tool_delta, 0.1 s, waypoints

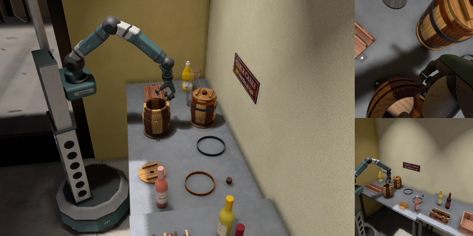R -86 949 1533, -60 80 -9, 79 60 12, 37, tips 15 11 112, 15 82 113, 6 44 74. Base. Camera 1169, 0 58 81, 100 -1 0

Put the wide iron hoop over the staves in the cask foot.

R469510493500500500500t500500500i500500500m500500500 B500500500
